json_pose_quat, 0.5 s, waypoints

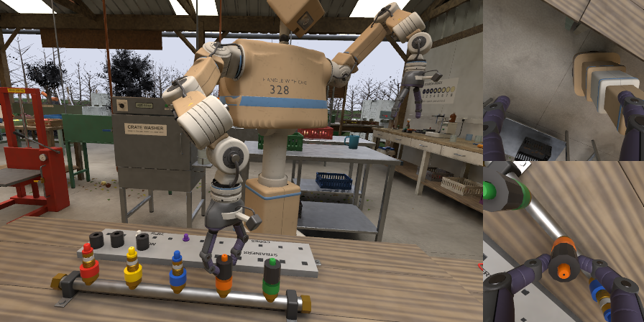R 436 -403 948, 0 0 -100, 29 -96 0, 27, tips 0 -21 145, 0 22 146. L 303 360 1261, 0 0 -100, 0 -100 0, 126, tips 0 75 146, 0 -74 147. Base. Camera 848 -580 1275, -87 44 -23, 44 90 4
{"right": {"position": [0.436, -0.403, 0.948], "rotation": [0.001, -0.989, -0.148, 0.000], "gripper": 0.027, "thumb": [0.000, -0.021, 0.145], "index": [0.000, 0.022, 0.146]}, "left": {"position": [0.303, 0.360, 1.261], "rotation": [0.000, 1.000, 0.000, -0.001], "gripper": 0.126, "thumb": [0.000, 0.075, 0.146], "index": [0.000, -0.074, 0.147]}, "base": [0.000, 0.000, 0.000]}

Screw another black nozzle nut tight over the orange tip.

{"right": {"position": [0.435, -0.403, 0.949], "rotation": [0.001, -0.990, -0.142, 0.000], "gripper": 0.040, "thumb": [0.000, -0.029, 0.145], "index": [0.000, 0.029, 0.146]}}
